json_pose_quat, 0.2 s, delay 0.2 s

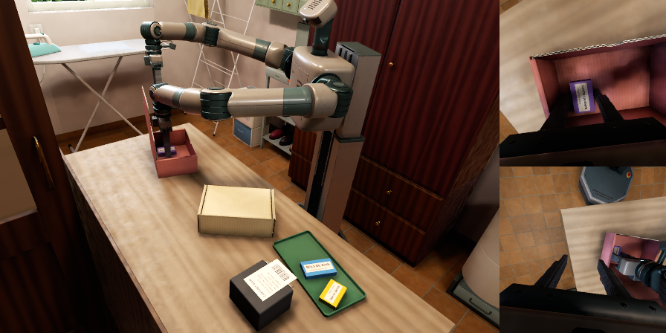R 701 -211 202, -3 17 -99, -15 97 17, 75. L 684 -13 19, -1 1 -100, -14 99 1, 59. Base. Camera 634 1255 767, -21 -81 -55, -98 21 6
{"right": {"position": [0.701, -0.211, 0.202], "rotation": [0.009, 0.078, -0.993, -0.085], "gripper": 0.075}, "left": {"position": [0.684, -0.013, 0.019], "rotation": [0.002, 0.072, -0.997, -0.004], "gripper": 0.059}, "base": [0.000, 0.000, 0.000]}

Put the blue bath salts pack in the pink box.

{"right": {"rotation": [0.009, 0.078, -0.993, -0.086]}, "left": {"position": [0.680, -0.004, 0.112], "rotation": [0.002, 0.072, -0.997, -0.003]}}
